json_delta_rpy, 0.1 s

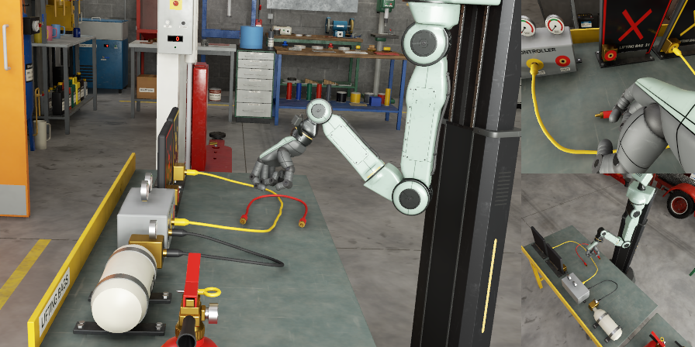R 411 -189 102, 25 41 -88, 53 -81 -23, 19, tips 22 30 128, 23 83 130, 8 53 89, -13 49 80. Base. Camera 1217 1475 632, -41 -88 -25, -91 41 5

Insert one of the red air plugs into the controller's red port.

{"arm": {"position": {"x": -16.4, "y": -2.5, "z": -6.9}, "rotation": {"roll": -1.2, "pitch": -1.2, "yaw": 3.3}}}
